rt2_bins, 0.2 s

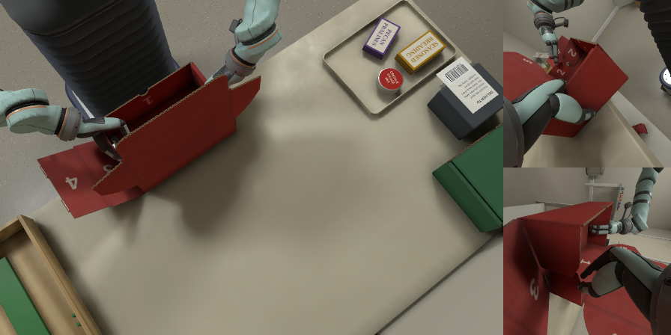R 483 -123 75, 75 0 -66, 0 100 0, 2, tips 10 28 104, 13 48 105, 5 38 53. L 469 107 19, 9 -8 -99, 0 100 -8, 4, tips 13 -38 103, 17 -54 104, 4 -55 105. Base. Camera 863 -96 966, -23 17 -96, 59 81 1

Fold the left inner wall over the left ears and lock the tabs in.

0 120 125 145 128 135 128 211 129 127 128 128 130 128 128 126 132 128 128 128 128 128 128 254 128 128 128 128 128 128 128 128 128 128 128 128
